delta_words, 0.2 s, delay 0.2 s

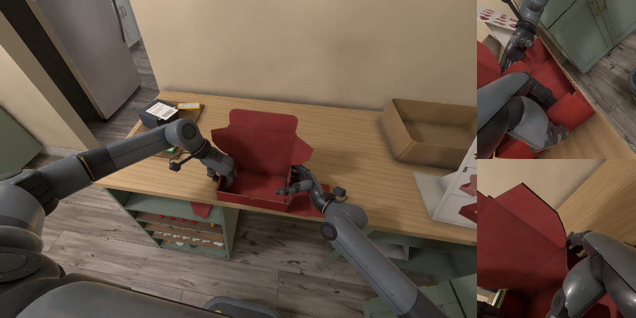R 143 540 382, -94 14 32, 34 20 92, 96, tips 17 -24 116, 30 117 116, 6 118 118, -19 118 115. L -54 572 382, 1 100 4, -97 0 23, 9, tips 17 -33 123, 25 -58 123, 6 -59 124, -14 -42 53. Base. Head 12 50. Camera 1409, 0 76 65, 100 0 0

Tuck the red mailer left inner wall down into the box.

R down 1 away 3 tipaway 0t500500500i500501500m500500501r500500500 L left 4 up 2 near 1 tipnear 2 tipleft 1 close 9t501492497i500499500m500500499r500501508 B500500500
